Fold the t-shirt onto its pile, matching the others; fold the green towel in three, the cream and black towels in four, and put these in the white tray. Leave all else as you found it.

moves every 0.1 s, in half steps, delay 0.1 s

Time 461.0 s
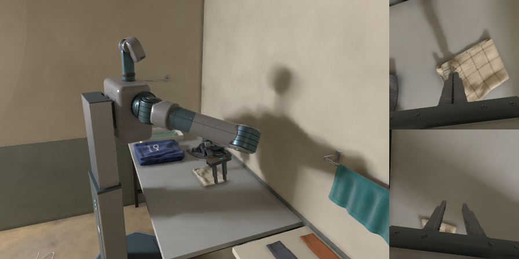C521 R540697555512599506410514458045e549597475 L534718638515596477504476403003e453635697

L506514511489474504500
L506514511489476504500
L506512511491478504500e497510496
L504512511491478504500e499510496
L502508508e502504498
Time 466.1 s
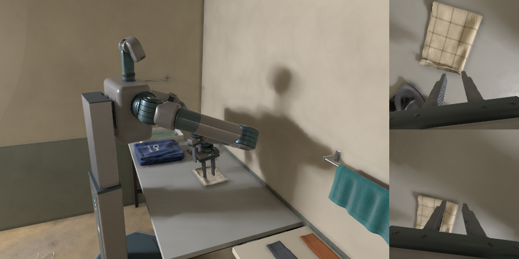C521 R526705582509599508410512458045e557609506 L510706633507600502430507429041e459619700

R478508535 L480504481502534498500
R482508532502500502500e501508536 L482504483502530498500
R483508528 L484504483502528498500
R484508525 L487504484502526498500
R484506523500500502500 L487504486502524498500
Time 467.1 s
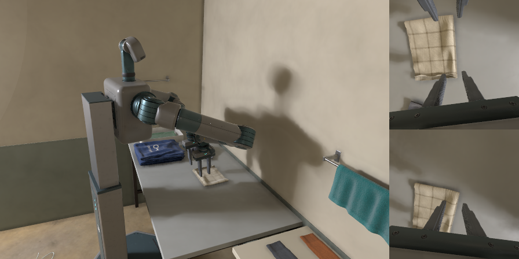C521 R521708592507599509410510459045e557613517 L506708628510599501410510457044e461618699

hold
R500510500 L500510500500502500500
R500524500500502500500 L502524500
R502540500500504500500 L506540499502504500500
R504550499502506500500 L508550498502506498500
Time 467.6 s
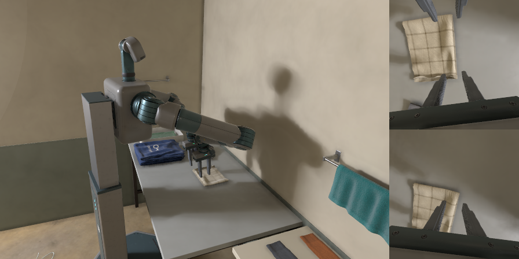C521 R521710592507599509409510459045e556614517 L506710627510599501410510458044e461619699

R504558499502508500500 L510558498502508498500
R504558499502508500500 L510560498500508498500
R504552499 L508554500500508500500
R504544499500506500500 L506544501e504518487
R500528500 L504528501
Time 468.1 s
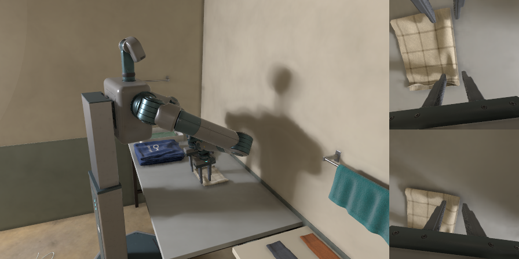C521 R522722592507599509408510463045e554621517 L508722627510599501408510463044e461625696

L502512500502502498500
hold
R498500498
L496500501500500500500
hold
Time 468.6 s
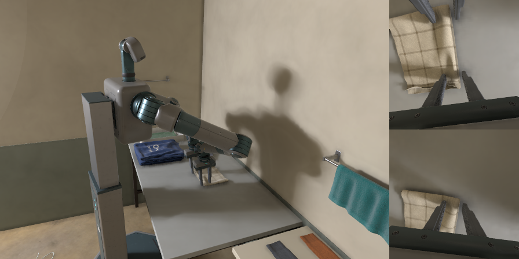C521 R522724592507599509407510465045e553624517 L509724627511599502407511464044e461627695

hold
R498500500 L498500500
R498502500
R498504500 L498502498
R498506500 L500502498
R498506500
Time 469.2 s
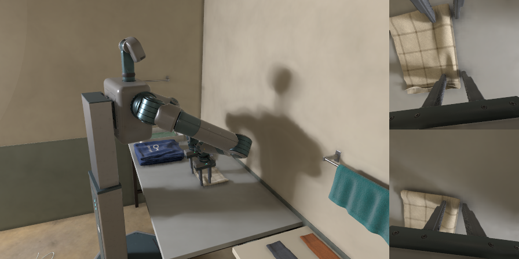C521 R522725592507599509407510465045e553624517 L509725627511599501407511464044e461627694

R498506500 L498502500
R498506500 L498502500
R498504502 L498504500
R498504502 L498504500
L498504500
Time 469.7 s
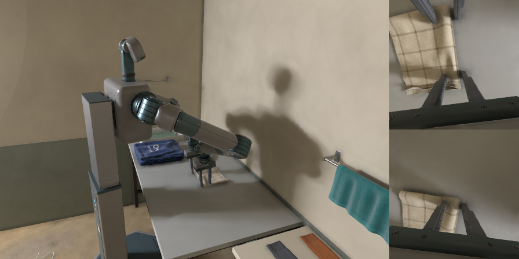C521 R522726592507599509407510465045e553625517 L509726627511599501407511464044e461627694

L498506500
R500504502502500500494 L500506500500500500495
R502502502 L502506502
R505502503502500500488 L507504503500500498493
R507500505 L509502504
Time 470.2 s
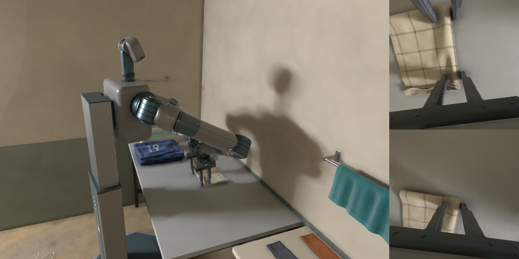C521 R522726592507599509407510465039e553625517 L509726627510599501407510464039e461628694

R509500504500500500490 L511502506500500498493
R509502504500500500490 L513500506
R507502503500500500495 L509500504500500498490
R507502503 L509500504502500498490
R506502501500500500492 L507500505502500498494
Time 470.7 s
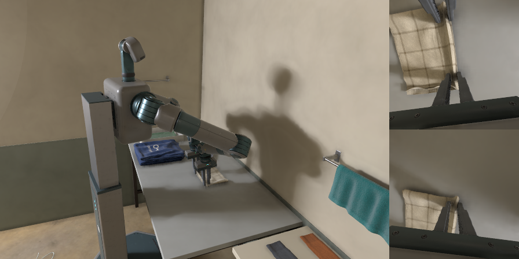C521 R524726593507599509407510465019e553624517 L510726628510599501407510464018e461627694

R509502502 L507500505
R508502500500500500496 L507502505500500500495
R509502502 L509502504
R509502502 L509504504
R509502502 L507502505
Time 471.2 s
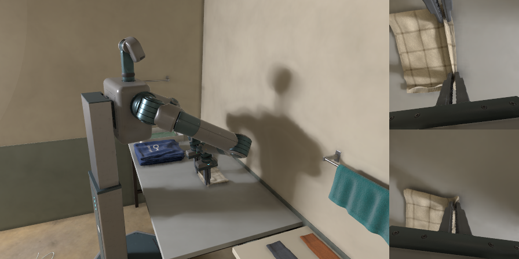C521 R526726594507599509407510464008e553624517 L512726628511599501407511464008e462627693

L505502505
R504504501
R502504500
hold
hold
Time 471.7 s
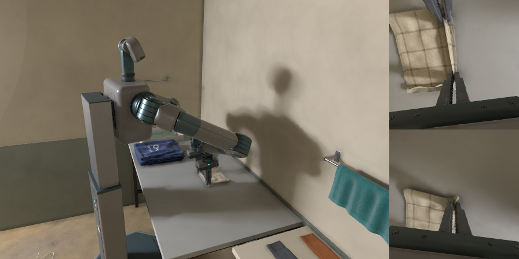C521 R527726594507599509407510464008e553624518 L513726629511599501407511464008e462627693

R500496498 L500496502
R500490498 L498488502
R500480498 L498480502
R500472498500500500495 L498472500
R498468498 L498470500500500500495
R496472499 L498472498
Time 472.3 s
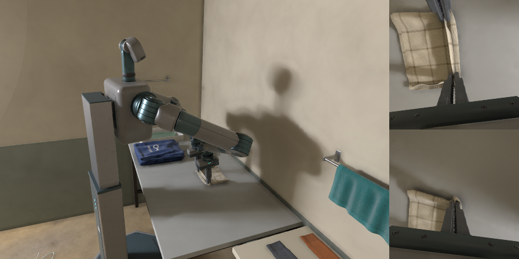C521 R527723594507599509407510464003e554623517 L514723629511599501407511464006e462625694

R498482500 L498480498
R498490500
hold
L498498500
hold
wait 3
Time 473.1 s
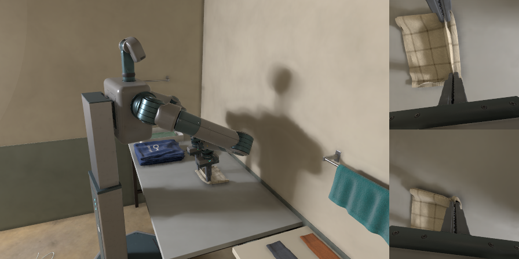C521 R527721594507599509407510464003e554621516 L514720629511599501407511464003e463623695

R500502500 L500504502
R502508502 L502508502
R505512503500502498500 L505514503500498500500
R505516503 L507516505
R507516505 L509516506
R509514504 L512516508
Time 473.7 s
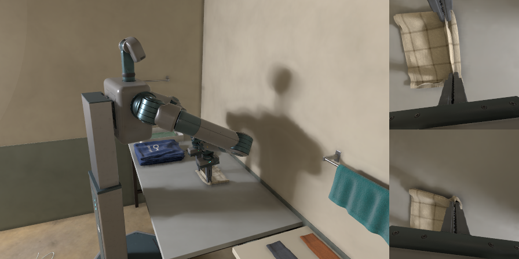C521 R528723594508599509407510465003e554622517 L515723630511599501407510464003e463625694

R509510504 L514512508
R507508505 L511510506500500498500
L509506504
hold
L500504502
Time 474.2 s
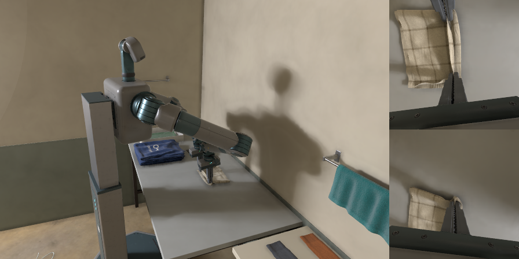C521 R530725595508599509407511465003e554623518 L517724631511599501408511464003e463625693

hold
hold
R493496497499500504514 L492500500498500502514
R487492494497500507522 L483498495499502506522
R480488492496498509500 L476494490498502509500
R471488487496498511504 L471490487496502511504
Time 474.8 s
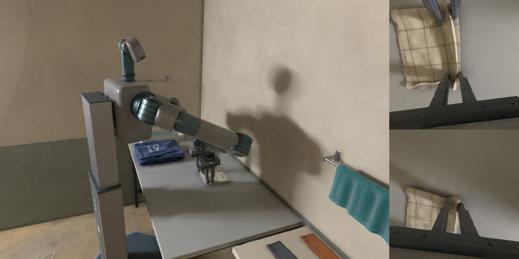C521 R529724595505600508407507465025e554622517 L516725630509600501407508464025e463626693

R466490484496498509500 L466490484496500509500
R462492483496500509500e502494502 L460492483496500509500
R458488482495500507500 L458488482496500509500
R458482482495500507504 L458482482497500507504
R467474486 L467474486497500505500
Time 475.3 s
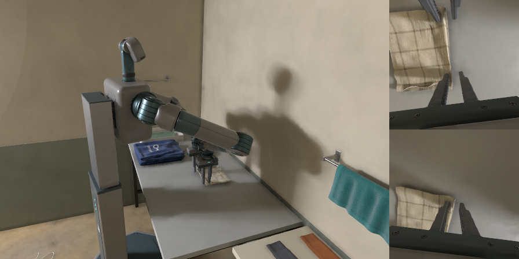C521 R522722592499600505407501464033e554621517 L509723627503600498407502464032e462625694

R478468490 L478468492e503480507
R487462494 L489462496
R493460497 L493460497500500502503
R496460499 L496460499
R498462500500500500504 L498462498500500500500
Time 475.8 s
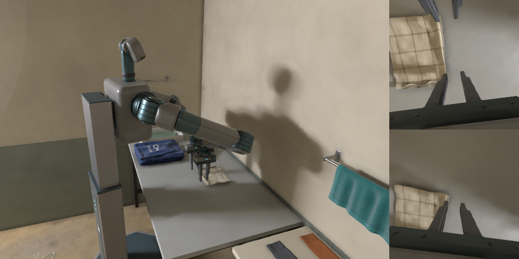C521 R519716590498600504407500464033e555619516 L506716626501600497407500464035e462622696

R496464499 L498464498
R498468500 L498468498
R498478500 L498478500
R498488500
L496494501
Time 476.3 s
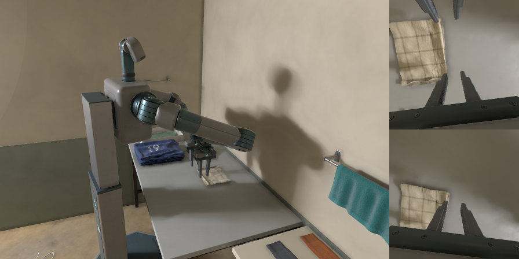C521 R519710590498600505407500464037e556615515 L506710626501600497407500464035e463618697

hold
hold
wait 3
R509492502500494500500 L496496499500494500500
R521488504500488500500 L493494497500486498500
R531484504500482498500 L491492496502480498500
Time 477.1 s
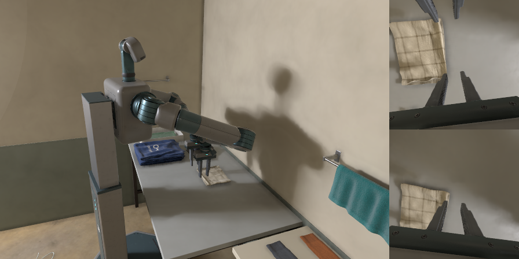C521 R519710590498600504407499464037e556615515 L506710626501600497407500463035e463618697

R536482505498478498500 L491490496502476498500
R540480507498476498500e509466506 L493490493502474498500
R542480506498474498500e509464506 L493488493502472498503
R544480508500472498500 L494488491502468498500
R546480507498470498503 L494488491502466498500
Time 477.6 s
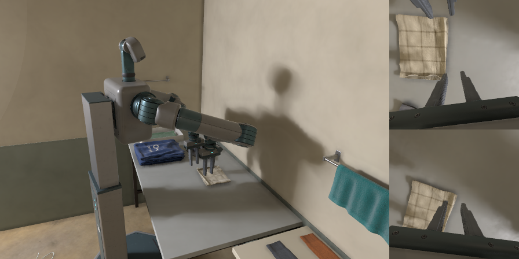C521 R526706591498600503413500450037e558609516 L505708625503600498414502449038e462619698

R551480509498468498500 L496490489502462498500
R551482509497464496500 L497490486501460496500
R553484510497462496500 L499490484501458496500
R551486511497460496500 L501492482501456496503
R551490513498456498500 L503494481501454496500e509516482
